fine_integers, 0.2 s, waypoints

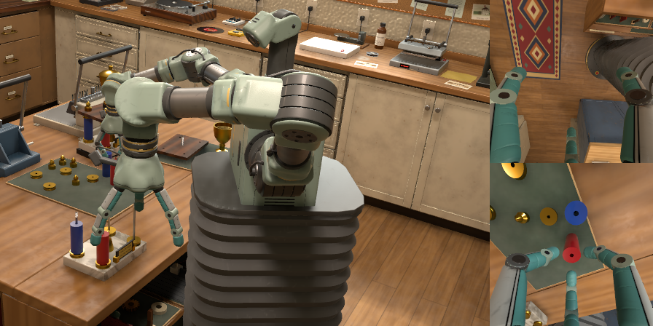R 420 -612 115, 1 0 -100, -100 -2 -1, 44, tips 0 -30 146, 26 15 147, -26 15 147. L 326 363 416, 0 0 -100, 0 -100 0, 142, tips 0 82 147, 71 -41 147, -71 -41 147. Base. Camera 314 1382 1019, -15 -90 -41, -99 12 9
42033,-61223,11506,-22389,21984,-78,4444,0,-3017,14648,2610,1527,14675,-2606,1534,14704,32628,36294,41574,31412,8,-26,14210,0,8201,14657,7109,-4105,14653,-7109,-4103,14653,0,0,0

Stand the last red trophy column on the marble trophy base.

41979,-61205,8924,-22381,21990,-90,3270,0,-2267,14648,1910,1127,14675,-1906,1084,14703,32638,36288,41573,31406,7,-14,14210,0,8201,14657,7109,-4105,14653,-7109,-4103,14653,-8,-11,-2
